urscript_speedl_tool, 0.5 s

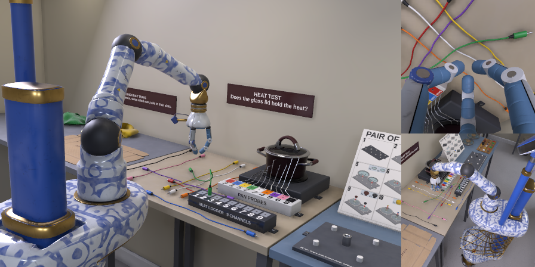R 6 464 1587, 1 100 -3, 47 3 88, 13, tips 0 -14 147, 13 7 147, -13 7 147. Base. Camera 590, 1 24 97, 100 -4 0

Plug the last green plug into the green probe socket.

speedl(in_tool([0.100, 0.120, 0.113, 0.02, -0.02, 0.49]), a=5)
rq_move(232)
set_thumb([0.000, 0.000, 0.000])
set_index([0.000, 0.000, 0.000])
set_middle([0.000, 0.000, 0.000])
set_base([0.000, 0.000, 0.000])
